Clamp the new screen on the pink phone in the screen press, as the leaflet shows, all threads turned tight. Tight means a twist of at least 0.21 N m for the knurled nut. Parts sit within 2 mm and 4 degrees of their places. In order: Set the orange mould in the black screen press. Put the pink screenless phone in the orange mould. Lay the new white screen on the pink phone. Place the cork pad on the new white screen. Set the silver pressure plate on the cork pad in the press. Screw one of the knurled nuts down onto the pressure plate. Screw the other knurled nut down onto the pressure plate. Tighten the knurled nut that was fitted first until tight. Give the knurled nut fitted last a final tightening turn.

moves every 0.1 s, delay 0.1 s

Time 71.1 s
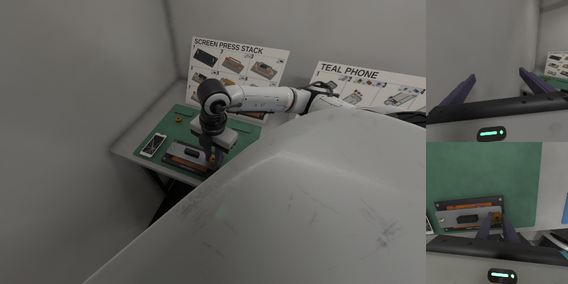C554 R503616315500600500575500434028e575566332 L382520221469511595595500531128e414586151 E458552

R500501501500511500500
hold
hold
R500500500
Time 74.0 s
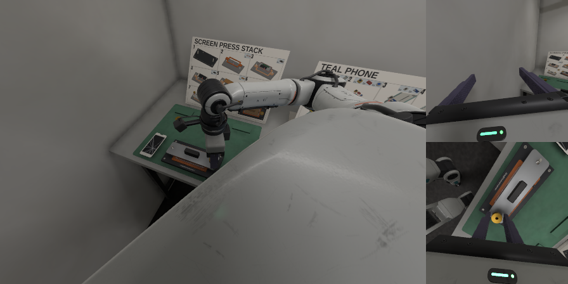C554 R503616315500600500471500596037e575558335 L382520221469511595595500531128e414586151 E458552

R500500500500446500500
R500500500500446499500
R500500501500446499500
R500500500500446500500
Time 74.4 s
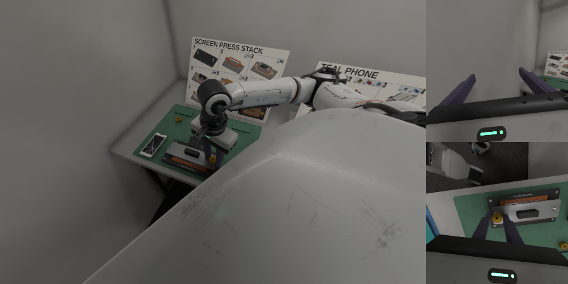C554 R503616316500600500410500543037e575556335 L382520221469511595595500531128e414586151 E458552

R500500500500447500500
R500499500500446500500e500492502
R500500500500446499500
R500500500500446499500
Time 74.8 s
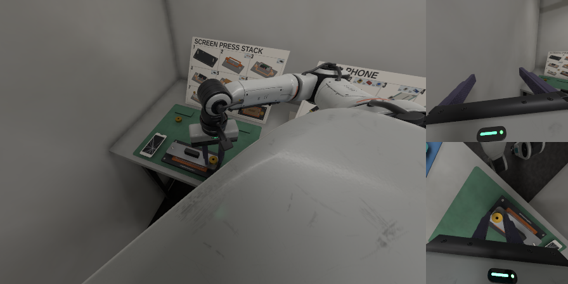C554 R503616316500600500407500464037e575554336 L382520221469511595595500531128e414586151 E458552

R500500500500446500500
R500500500500446500500
R500500500500446500500
R500500500500446500500
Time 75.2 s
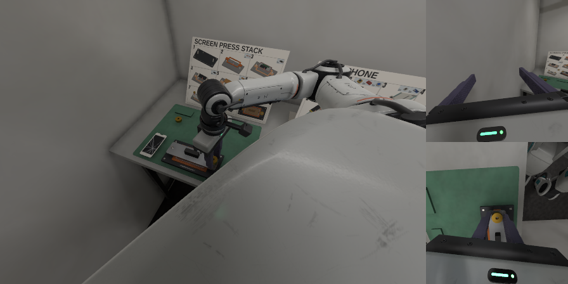C554 R503616316500600500464500407037e575553336 L382520221469511595595500531128e414586151 E458552

R501500500500455499500
R501500500500476500500
R500500500500493500500
hold
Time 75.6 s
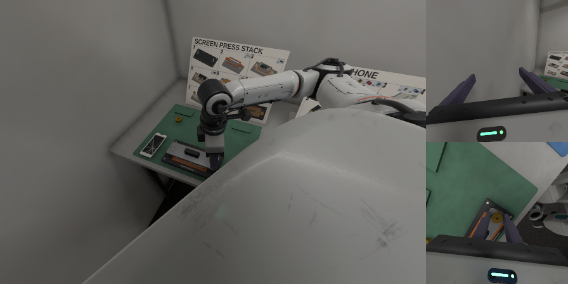C554 R504616316500600500505500400037e576552337 L382520221469511595595500531128e414586151 E458552

R499500500500501500486
hold
hold
hold
